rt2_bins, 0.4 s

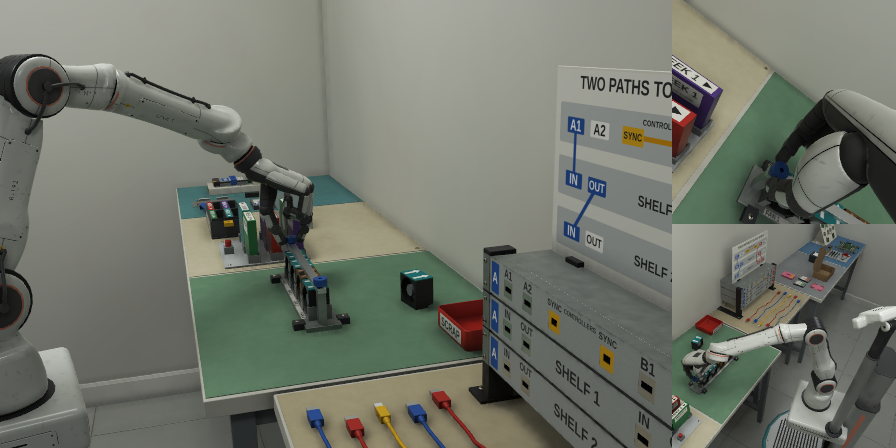R 683 210 100, 4 -1 -100, 98 -21 4, 11, tips 22 43 176, 23 85 178, 9 64 89, -14 60 80, -31 59 72. Base. Camera 120 -1239 530, 41 88 -25, 90 -43 -4

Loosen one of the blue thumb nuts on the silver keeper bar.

0 128 128 128 128 128 128 222 127 120 129 127 136 129 128 128 132 128 127 131 129 127 131 128 128 128
